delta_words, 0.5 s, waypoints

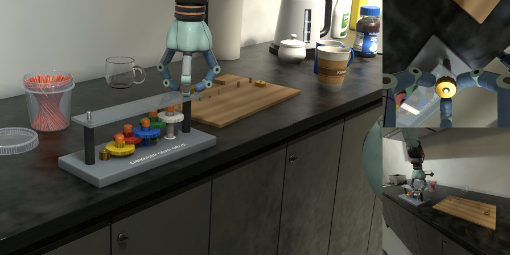R 2 344 1146, -1 100 0, 84 1 -54, 33, tips 0 -25 133, 21 12 132, -22 12 133. Base. Camera 447, 1 34 94, 100 -3 0

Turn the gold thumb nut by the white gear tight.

R right 0 cw 8 close 9t500503500i496498500m506497500 B500500500
